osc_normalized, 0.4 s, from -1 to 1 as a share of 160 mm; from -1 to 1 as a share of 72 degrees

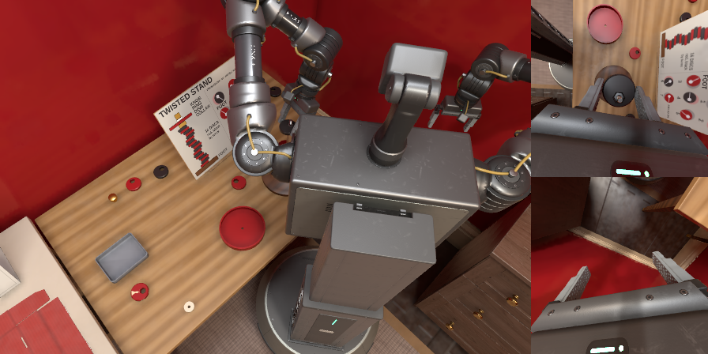R 505 -329 187, 0 0 -100, 0 100 0, 110. L 326 214 304, -28 29 -91, 72 69 0, 54. Base. Camera -400 162 1210, 50 9 -86, 16 -99 -1

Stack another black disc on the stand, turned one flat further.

[0.000, 0.000, 0.000, 0.000, 0.000, 0.000, -1.00, 0.001, 0.000, -0.041, 0.000, 0.000, 0.000, 0.04, 0.000, 0.000, 0.000]
